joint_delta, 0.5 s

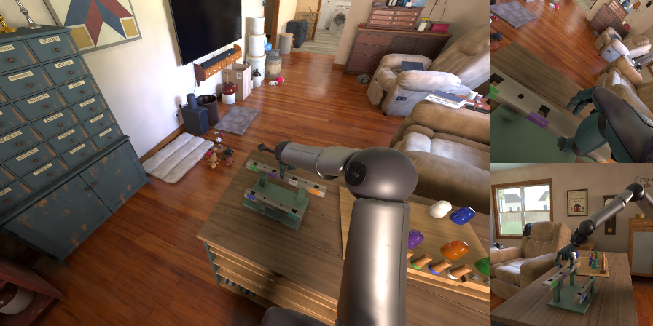R joints -17 47 21 78 -62 39 76, 646 271 166, 0 -1 -100, 100 -8 0, 50, tips 15 14 125, 24 81 126, 6 76 124, -10 40 66, -21 39 60. Torso joints 686. Base. Camera 18 189 797, 66 30 -69, 41 -91 0

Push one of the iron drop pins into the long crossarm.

R500500500500500500500522t500474498i491525498m500467453r500500500l501500499 B500500500
